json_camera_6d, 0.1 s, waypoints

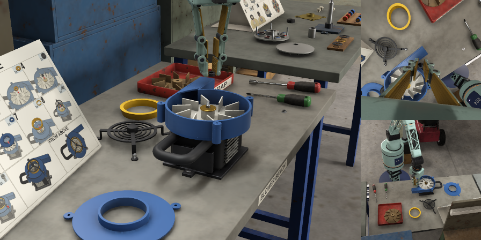R 75 -137 1347, 0 91 42, 96 -12 26, 19. Base. Camera 603, 0 -92 -40
{"arm": {"position": [0.075, -0.137, 1.347], "rotation": [-0.287, -0.399, 0.871, 0.958, -0.119, 0.261], "gripper": 0.019}, "base": [0.000, 0.000, 0.000]}

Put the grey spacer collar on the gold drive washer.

{"arm": {"position": [0.066, -0.110, 1.268], "rotation": [-0.285, -0.381, 0.880, 0.958, -0.112, 0.262], "gripper": 0.011}, "base": [0.000, 0.000, 0.000]}
